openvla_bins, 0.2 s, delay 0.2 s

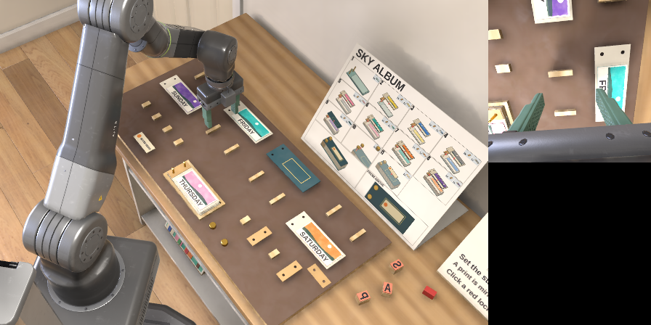R -59 -123 1495, 0 60 80, 81 -47 36, 73. Base. Camera 1208, 0 -60 -80

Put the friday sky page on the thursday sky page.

141 120 145 128 128 128 168 128 128 128
